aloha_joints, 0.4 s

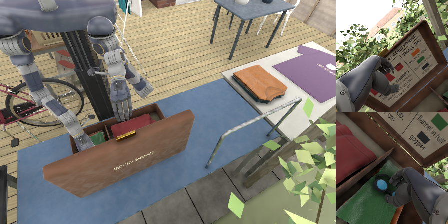R joints -5 15 -43 83 4 -57 17, 426 92 854, -3 5 -100, 83 56 0, 36, tips 15 21 124, 21 72 125, 4 72 125, -12 72 122, -28 75 110. L joints 63 41 -41 136 29 -98 19, 439 304 1202, 40 7 -91, -90 -15 -41, 45, tips 15 -17 124, 21 -77 126, 4 -77 125, -13 -77 122, -28 -79 109. Torso joints 693. Base. Camera 897 463 1806, -61 5 -79, 5 100 2
[1.091, 0.711, -0.715, 2.372, 0.501, -1.718, 0.338, 0.47, 0.015, -0.017, 0.124, 0.021, -0.077, 0.126, 0.004, -0.077, 0.125, -0.013, -0.077, 0.122, -0.028, -0.079, 0.109, -0.094, 0.270, -0.744, 1.440, 0.062, -1.001, 0.290, 0.38, 0.015, 0.021, 0.124, 0.021, 0.072, 0.125, 0.004, 0.072, 0.125, -0.012, 0.072, 0.122, -0.028, 0.075, 0.110, 0.693, 0.000, 0.000, 0.000]

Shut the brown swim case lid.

[1.091, 0.711, -0.715, 2.372, 0.501, -1.718, 0.338, 0.47, 0.015, -0.017, 0.124, 0.021, -0.077, 0.126, 0.004, -0.077, 0.125, -0.013, -0.077, 0.121, -0.027, -0.078, 0.110, -0.098, 0.288, -0.739, 1.507, 0.067, -1.082, 0.293, 0.38, 0.015, 0.020, 0.124, 0.021, 0.073, 0.125, 0.005, 0.071, 0.125, -0.012, 0.072, 0.122, -0.028, 0.075, 0.110, 0.693, 0.000, 0.000, 0.000]
